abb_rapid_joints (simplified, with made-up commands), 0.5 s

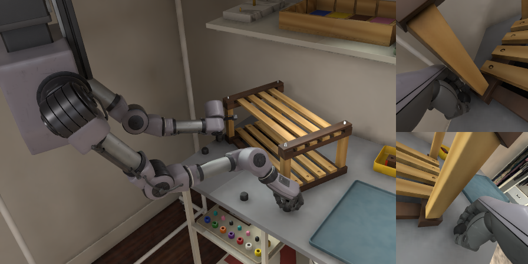R joints 23 -7 61 -34 -58 50, 604 -266 23, 0 0 -100, 80 -60 0, 21, tips 15 29 124, 22 64 125, 5 65 125, -11 40 59, -27 38 54. L joints 31 -14 45 -50 -72 88, 597 225 23, 1 0 -100, -38 -93 0, 21, tips 15 -29 124, 22 -63 125, 5 -65 125, -11 -40 59, -27 -38 54. Torso joints 689. Base. Camera 49 -1016 924, 29 79 -54, 91 -40 -11
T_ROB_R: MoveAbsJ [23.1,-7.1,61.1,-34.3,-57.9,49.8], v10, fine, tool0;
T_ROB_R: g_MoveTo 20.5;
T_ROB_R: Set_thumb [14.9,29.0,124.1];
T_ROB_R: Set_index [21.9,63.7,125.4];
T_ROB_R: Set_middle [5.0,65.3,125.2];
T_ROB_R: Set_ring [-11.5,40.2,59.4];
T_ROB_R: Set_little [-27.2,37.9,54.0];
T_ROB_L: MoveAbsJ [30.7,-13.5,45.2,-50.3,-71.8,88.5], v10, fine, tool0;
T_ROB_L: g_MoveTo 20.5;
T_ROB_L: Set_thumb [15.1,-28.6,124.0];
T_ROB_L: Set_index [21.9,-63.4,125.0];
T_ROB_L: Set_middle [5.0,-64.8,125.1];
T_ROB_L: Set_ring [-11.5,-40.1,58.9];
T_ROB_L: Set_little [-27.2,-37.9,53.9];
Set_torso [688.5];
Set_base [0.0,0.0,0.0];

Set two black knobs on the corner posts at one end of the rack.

T_ROB_R: MoveAbsJ [22.5,-7.6,72.4,-30.1,-64.7,38.9], v150, fine, tool0;
T_ROB_R: g_MoveTo 5.5;
T_ROB_R: Set_thumb [16.9,47.0,118.1];
T_ROB_R: Set_index [21.0,54.5,122.7];
T_ROB_R: Set_middle [5.0,55.6,121.8];
T_ROB_R: Set_ring [-11.4,41.2,57.3];
T_ROB_R: Set_little [-27.3,39.5,51.2];
T_ROB_L: MoveAbsJ [29.8,-14.5,55.3,-50.6,-79.9,83.1], v100, fine, tool0;
T_ROB_L: g_MoveTo 5.1;
T_ROB_L: Set_thumb [16.9,-47.8,118.0];
T_ROB_L: Set_index [20.9,-54.3,122.2];
T_ROB_L: Set_middle [5.0,-55.5,121.8];
T_ROB_L: Set_ring [-11.6,-42.0,56.2];
T_ROB_L: Set_little [-27.4,-39.8,51.2];
